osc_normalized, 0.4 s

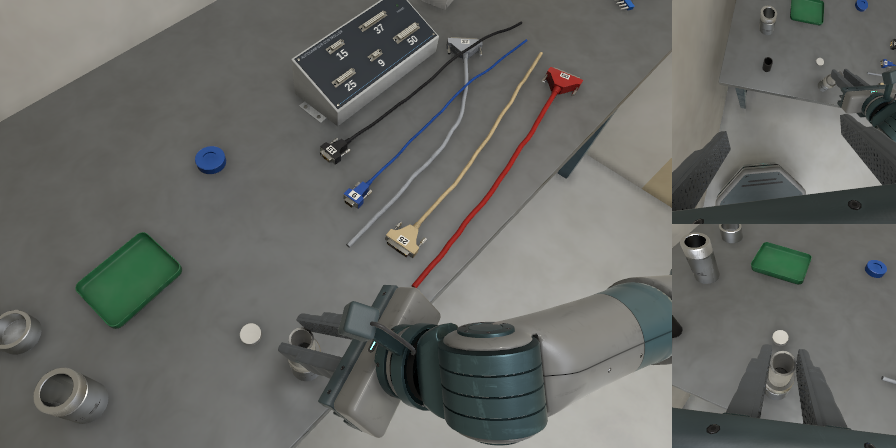R 642 -200 928, 69 5 -72, 7 -100 0, 29. L 465 39 1217, 38 -19 -90, 9 -97 24, 128. Camera 515 -87 1475, 28 -42 -86, -83 -55 0

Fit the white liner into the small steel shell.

[0.003, 0.004, -0.107, 0.000, 0.000, 0.000, 0.99, 0.000, 0.000, 0.000, 0.000, 0.000, 0.000, -1.00]
